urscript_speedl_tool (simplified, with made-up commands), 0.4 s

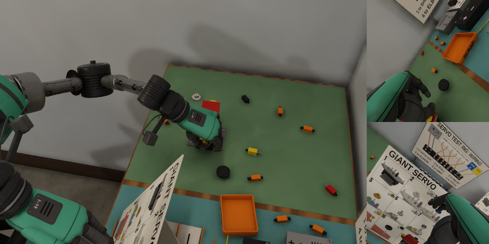R -178 593 300, 0 100 0, 98 0 -22, 96, tips 15 -12 123, 21 106 124, 4 106 125, -13 107 122, -28 104 102. L 53 776 652, 16 96 22, -94 8 32, 3, tips 16 -37 122, 15 -67 125, 6 -43 74, -10 -40 66, -21 -39 60. Base. Camera 1645, -1 72 69, 100 1 0

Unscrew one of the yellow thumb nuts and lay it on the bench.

right: speedl(in_tool([0.000, 0.000, 0.000, 0.00, 0.00, 0.00]), a=5)
right: rq_move(0)
right: set_thumb([0.000, 0.000, 0.000])
right: set_index([0.000, 0.000, 0.000])
right: set_middle([0.000, 0.000, 0.000])
right: set_ring([0.000, 0.000, 0.000])
right: set_little([0.000, 0.000, 0.000])
left: speedl(in_tool([-0.022, 0.053, 0.007, 0.00, 0.00, 0.00]), a=5)
left: rq_move(223)
left: set_thumb([-0.001, 0.017, 0.004])
left: set_index([0.000, 0.000, 0.000])
left: set_middle([0.000, 0.000, 0.000])
left: set_ring([0.000, 0.000, 0.000])
left: set_little([0.000, 0.000, 0.000])
set_base([0.000, 0.000, 0.000])
